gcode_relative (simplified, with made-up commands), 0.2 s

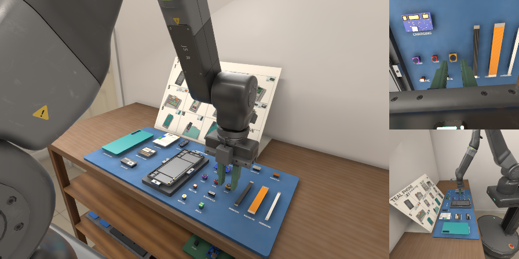R 463 -92 39, 0 0 -100, -9 -100 0, 23. Camera 44 -223 384, 80 43 -43, 48 -88 1

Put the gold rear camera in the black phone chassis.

G91 G1 X0.2 Y0.9 Z-5.8 A0.1 B0.0 C-0.5 S23.0
